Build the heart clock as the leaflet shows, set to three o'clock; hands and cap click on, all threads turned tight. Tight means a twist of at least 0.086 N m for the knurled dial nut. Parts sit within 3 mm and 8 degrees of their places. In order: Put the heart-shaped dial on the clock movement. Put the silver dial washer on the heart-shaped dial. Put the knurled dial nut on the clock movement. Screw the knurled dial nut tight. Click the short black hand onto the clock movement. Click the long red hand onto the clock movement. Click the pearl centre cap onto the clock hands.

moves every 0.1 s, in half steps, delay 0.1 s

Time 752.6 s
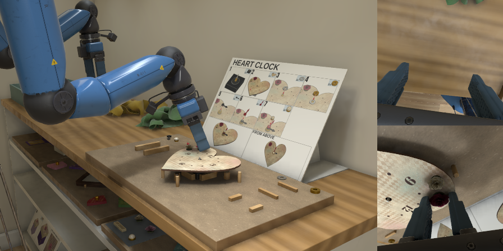C515 R504580502536593503493500600029e428536443 L415551604508600502554497416094e366520543

R498510501
R500510500
R499508498
R499508498
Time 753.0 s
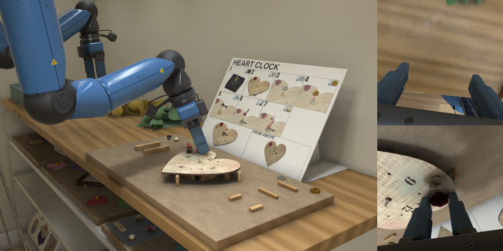C515 R504582503536593503493500600029e428536443 L415551604508600502554497416094e366520543

R500508500
hold
R500502500
hold
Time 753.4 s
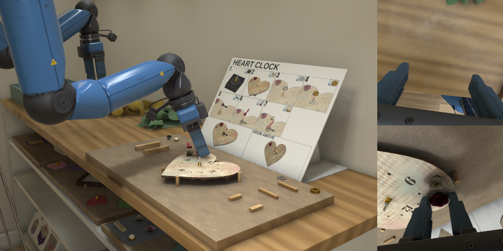C515 R504583503536593503493500600029e428536443 L415551604508600502554497416094e366520543

hold
hold
R500500500500500500517
hold
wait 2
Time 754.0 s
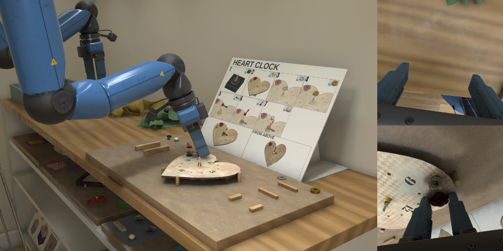C515 R504584503536593503493500600034e428536443 L415551604508600502554497416094e366520543

hold
hold
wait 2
R499488498
R501478497500500500490
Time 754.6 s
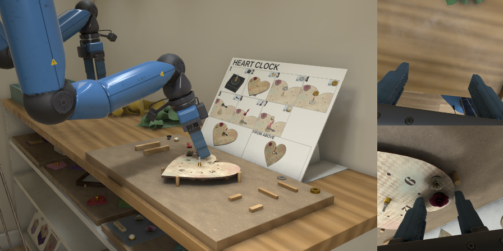C515 R504583503536593503493500600046e428536443 L415551604508600502554497416094e366520543

R510466494
R524458486500496500500
R548466472500492500500
R570480461498490501500
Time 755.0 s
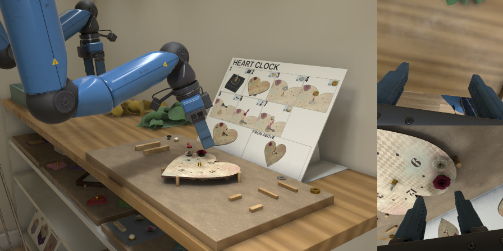C515 R508576500535593504491500600038e429536444 L415551604508600502554497416094e366520543

R582492454498488501500
R589498450500486500500
R591502446500486500500
R590506447499488498500
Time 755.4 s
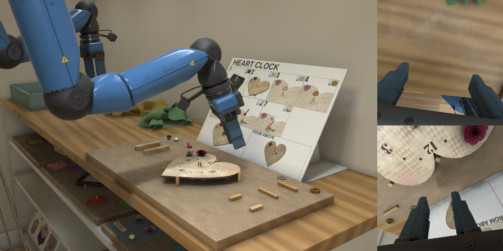C515 R524574491534594506482500598036e437534446 L415551604508600502554497416094e366520543

R584518450501488497500
R579528456501488497500
R563534465499490498500
R543532475500494500500
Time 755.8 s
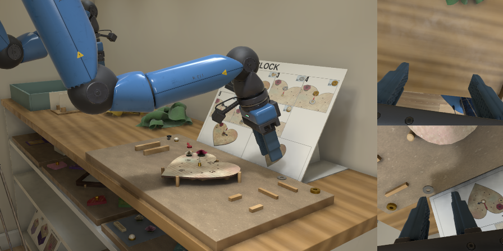C515 R545579479534593510472500596036e448532446 L415551604508600502554497416094e366520543

R524524486
R509514495499498498500
hold
hold
